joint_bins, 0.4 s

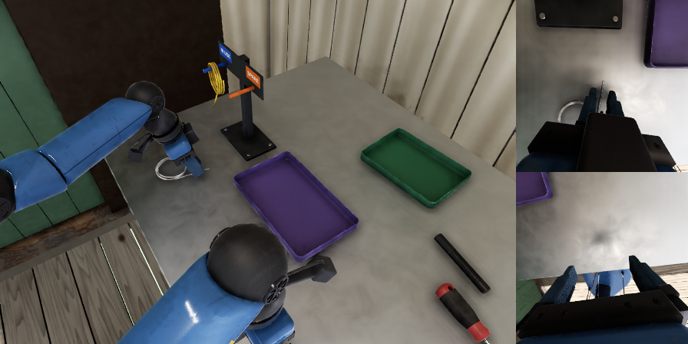R joints -32 26 79 3 -100 -168, 520 77 981, 4 9 -100, 36 -93 -7, 94. L joints 44 13 78 10 -76 -35, 462 530 874, 31 6 -95, 18 -98 0, 22. Torso joints 801. Base. Camera 491 -125 1521, 13 68 -73, 98 -21 -3

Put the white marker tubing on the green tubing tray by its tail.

128 128 128 128 128 128 255 128 129 121 128 135 127 59 128 128 128 128
